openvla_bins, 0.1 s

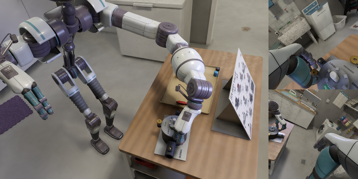R -345 48 733, 12 71 69, 76 38 -52, 119, tips 21 -14 152, 30 130 154, 6 130 155. L 226 221 994, 12 70 71, 53 -65 55, 20, tips 25 -36 154, 35 -76 155, 9 -76 153. Base. Camera 1795, -12 -71 -69

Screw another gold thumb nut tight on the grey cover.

128 128 128 128 128 128 255 128 128 128 128 128 128 128 128 128 128 128 128 126 110 111 65 127 129 128 127 128 129 128 128 129 128 128 128
